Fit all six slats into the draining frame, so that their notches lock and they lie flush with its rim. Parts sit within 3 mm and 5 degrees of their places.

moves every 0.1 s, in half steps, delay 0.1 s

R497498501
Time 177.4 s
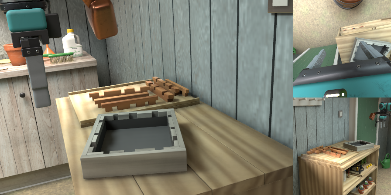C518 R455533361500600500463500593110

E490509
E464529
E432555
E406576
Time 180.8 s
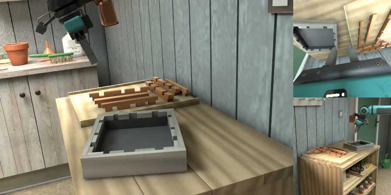C518 R460538462537593509475501597033

R508522647507506481500
R508526646507504481500
R507530645507504481500
R506536645506504483500
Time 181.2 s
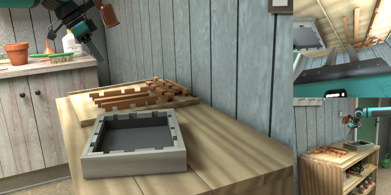C518 R461542486546588510478500598033

R506542641504504482500
R506552636503504484500
R504560629503504484500
R503570615505504487500
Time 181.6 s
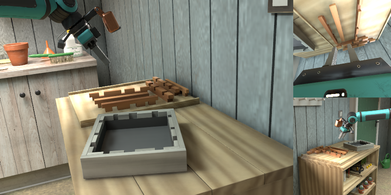C518 R462549508554583510481501598033

R503580598504504489500
R501582569504502491500
R502578543
R501562520
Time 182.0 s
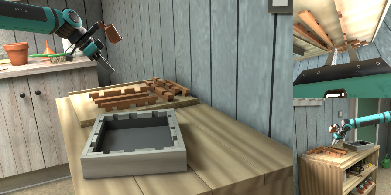C518 R463562524560580510483500599033

R499546508500500498500
R500528502
R498512498
hold
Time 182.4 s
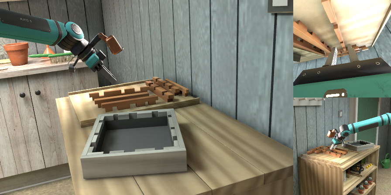C518 R463570526561579510483500599033

hold
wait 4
R499494496
hold
hold
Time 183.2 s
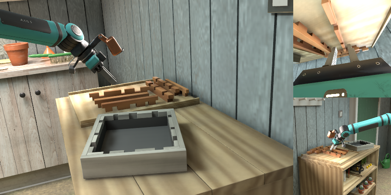C518 R463570526561579510483500599033

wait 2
R504508499
R510522500502500498500
R512540502
R508550501
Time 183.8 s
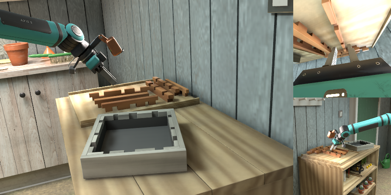C518 R464573526561578511483500599033

R502548498
R500540498500498500500
R498522498
R498510498
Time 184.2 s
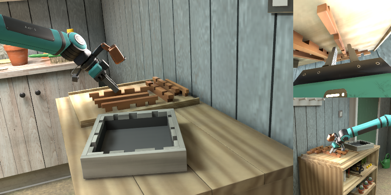C518 R465580526561578511483500598033

hold
R498498498500500500467
hold
hold
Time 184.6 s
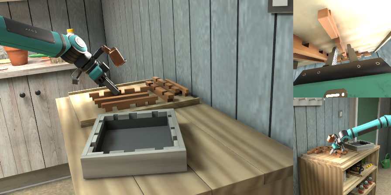C518 R465581526561578511482500598012

hold
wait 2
R498478498
R498458498
R500426490502504500500
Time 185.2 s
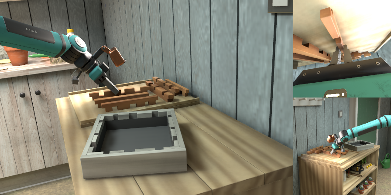C518 R465580526561579511482500598011

R502406476500512500500
R507402436500526500500
R509412394500542502500
R512430356500558502500
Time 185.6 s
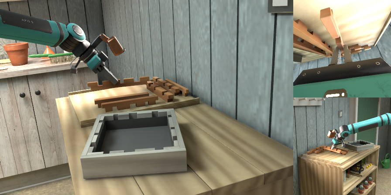C518 R466567521561579506490500600011

R513448339500570502500
R514466332500578502500
R512476334498584502500
R511482336498586502500
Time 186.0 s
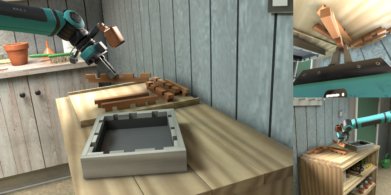C518 R468559497559580485527499596011

R507486341499586503500
R507490344499584503500
R505494345499584503500
R505498344500584503500
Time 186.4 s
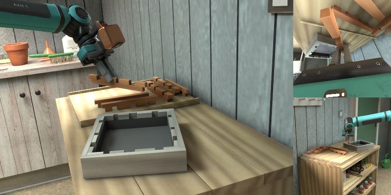C518 R469557469542581459571499570011

R504502342500584503500
R504508338500582503500
R506512340501578503500
R505520350501570503500
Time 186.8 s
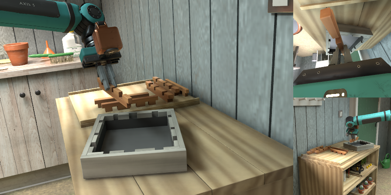C518 R470557447522582447593499537011

R505526365499558502500
R504534394500544500500
R501540421500530500500
R500542454500518500500
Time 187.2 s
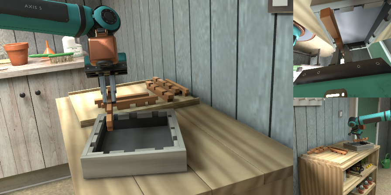C518 R471562426504582443600500506011

R499536476
R500524492
hold
hold
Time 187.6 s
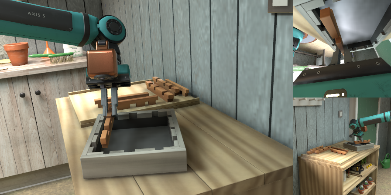C518 R471568422500582443600500501011

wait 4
R498498500
hold
hold
R498500500
R500504500498498500500
R500508500
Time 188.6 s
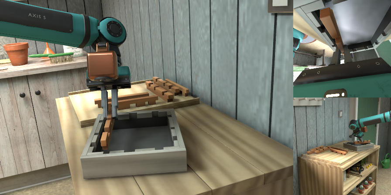C518 R471568423500582443600500501011

R500512500
R500512498
R500514498
R500514498
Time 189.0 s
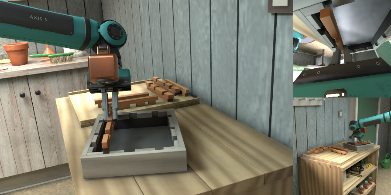C518 R472571423501582442600500501011

R498514500
R498512498
R498508496
R498506494498500500500
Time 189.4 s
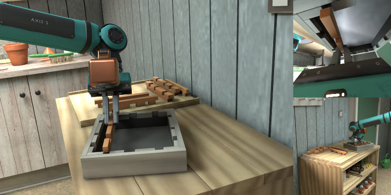C518 R472573423501581442600500502011

R498504492
R498504492496500500500
R498506494496500500500
R498508496494500500500
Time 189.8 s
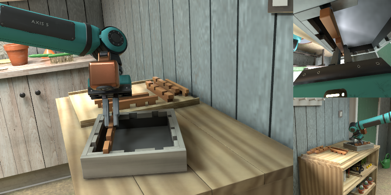C518 R472574422501581441600500502011

R498510498
R498512500
R498514500496500500500
R498514500
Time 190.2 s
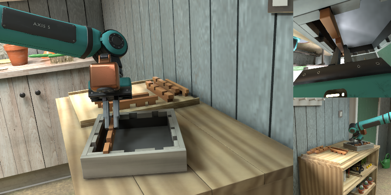C518 R472576422501579439600500502011

R498512500
R498510500
hold
hold
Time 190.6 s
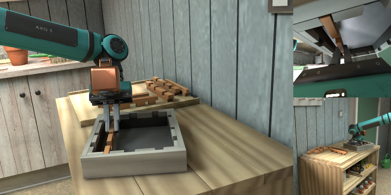C518 R472578422501578438600500502011

R498498498500500500500
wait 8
R498498498500500500512
hold
hold
hold
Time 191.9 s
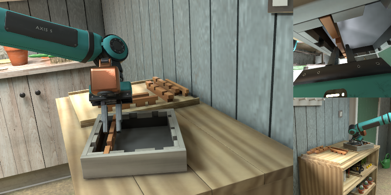C518 R472578422501578438600500502023

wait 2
R500482500
R500464504500500500503
R508440522502498500500
R515428548502496500504
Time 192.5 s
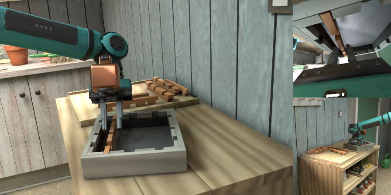C518 R472572424501578438600500502031

R529430581504492500500
R537442609504490500504
R544456626506488500500
R547468634506488500504
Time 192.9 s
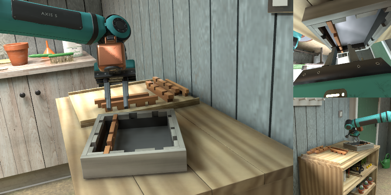C518 R477564438504580440600500507034

R549476636506486500500
R549482638506486500504
R548488638508484501500
R550490639508484501500
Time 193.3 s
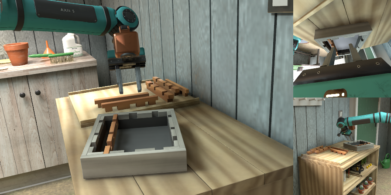C518 R485561460508581443599500514042

R549494638508484501500
R550496640508484499500
R549500640508484500500
R548504639508484500500
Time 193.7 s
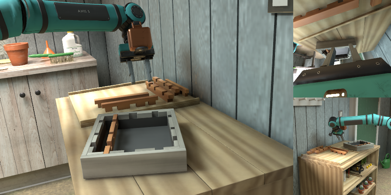C518 R493560483512584447597500523042

R550508637508486502500
R549512637506486501500
R546518631506488502500
R543522621504490499500
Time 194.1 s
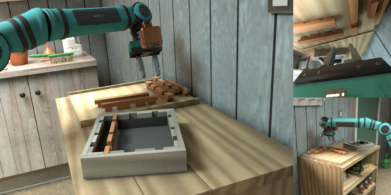C518 R502562508516586451595500531042

R534530599504492501500
R528536575
R517538544502496501500
R507532522
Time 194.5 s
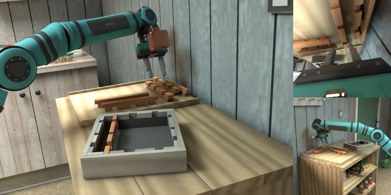C518 R507569520517586453594501534042

R501520504
hold
R499502497
hold
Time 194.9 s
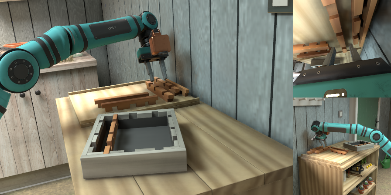C518 R507571521517587453594500534042

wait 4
R499496496
hold
hold
R500510494
R501524492
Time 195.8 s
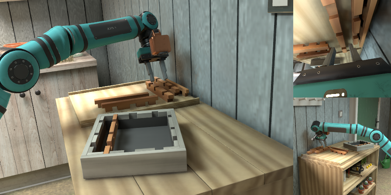C518 R507571520517587453594500534042

R501538492
R500544494501502498500
R499542496
R499534497
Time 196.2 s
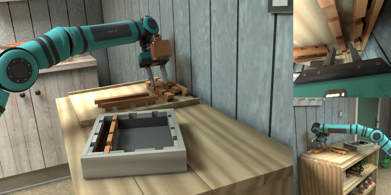C518 R507577520517587453594500534042

R499520497
hold
hold
R499498497500500500460
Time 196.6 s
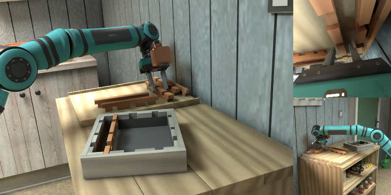C518 R507581520517586453594499534042

R499496497500500500460
R499496497500500500472
hold
hold
hold
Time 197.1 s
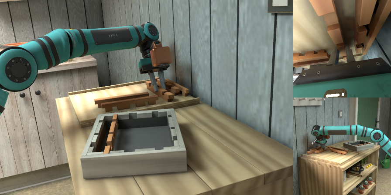C518 R507581520517586453594499534021

R499480497
R499458497502498501500
R498428493502494501500
R496406482502486501500
R492406452500468500500
